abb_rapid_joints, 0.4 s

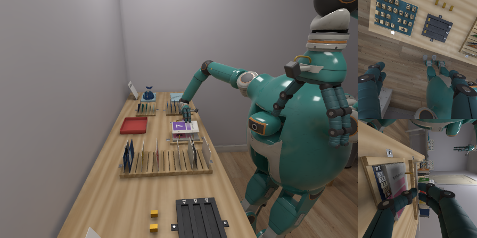R joints 65 99 -120 80 23 90 27, 284 -449 87, 25 94 -21, 6 20 98, 0, tips 0 -7 145, 12 7 146, -12 6 146. L joints 12 140 27 104 -36 95 -57, 328 292 407, 0 0 -100, 0 -100 0, 126, tips 0 75 145, 12 -74 147, -12 -74 147. Torso joints 464. Base. Camera 707 560 580, -31 -86 -40, -94 34 0
T_ROB_R: MoveAbsJ [64.6,99.5,-120.4,79.9,22.7,90.2,27.0], vmax, fine, tool0;
T_ROB_R: g_MoveTo 0.0;
T_ROB_R: Set_thumb [0.0,-7.2,144.6];
T_ROB_R: Set_index [11.5,6.7,146.2];
T_ROB_R: Set_middle [-11.5,6.5,146.2];
T_ROB_L: MoveAbsJ [11.7,140.1,27.4,103.7,-36.2,94.7,-56.8], vmax, fine, tool0;
T_ROB_L: g_MoveTo 126.1;
T_ROB_L: Set_thumb [0.0,75.1,145.4];
T_ROB_L: Set_index [11.5,-74.1,146.5];
T_ROB_L: Set_middle [-11.5,-74.1,146.5];
Set_torso [464.1];
Set_base [0.0,0.0,0.0];

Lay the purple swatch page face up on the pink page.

T_ROB_R: MoveAbsJ [64.6,99.0,-119.7,82.6,22.7,87.4,25.5], vmax, fine, tool0;
T_ROB_R: Set_thumb [0.0,6.7,137.5];
T_ROB_R: Set_index [11.5,-4.9,140.9];
T_ROB_R: Set_middle [-11.5,-5.1,140.9];
Set_base [0.0,-0.2,0.0];
